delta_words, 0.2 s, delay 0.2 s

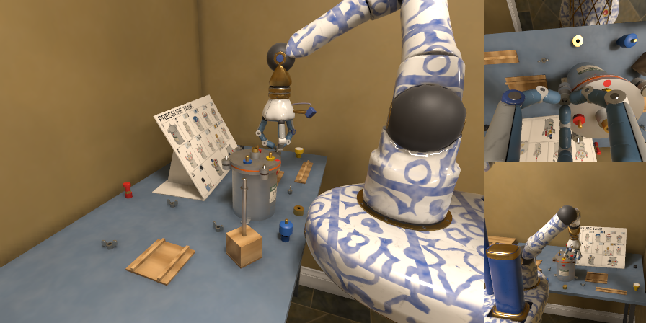R 103 275 770, 1 100 0, -82 1 -58, 16, tips 0 -17 132, 13 8 132, -14 7 132. Base. Camera 453, 0 38 93, 100 0 0

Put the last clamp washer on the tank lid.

R down 4 tipaway 0 close 15t500505497i493496495m506496496 B500500500
